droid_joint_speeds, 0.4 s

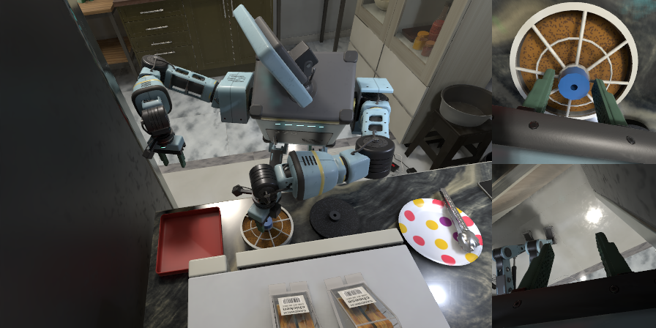R joints 44 111 2 122 115 -90 30, 366 -430 966, 0 0 -100, 0 -100 0, 56. L joints 138 -3 -95 69 106 -90 138, 528 -73 918, 0 0 -100, -92 40 0, 50. Torso joints 303. Base. Camera 960 9 1703, -63 -18 -75, -19 98 -8

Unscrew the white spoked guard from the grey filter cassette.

[0.01, 0.00, 0.00, 0.00, 0.00, -0.01, 0.00, 0.49, -0.07, 0.01, 0.11, 0.01, -0.12, -0.07, -2.22, 0.54, -0.002, 0.000, 0.000, 0.000]
